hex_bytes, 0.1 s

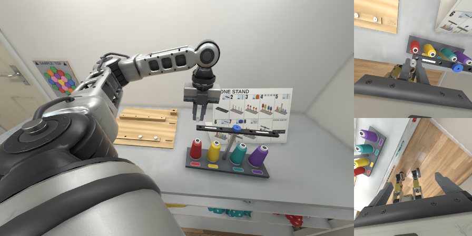R 352 160 15, 0 100 0, 65 0 -76, 110. L 79 267 350, 0 100 0, 99 0 -14, 16. Base. Head 49 38. Camera 524, 0 62 79, 100 0 0

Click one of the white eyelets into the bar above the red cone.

8008008008008008000007FB82D861800800800FFE800800800800800
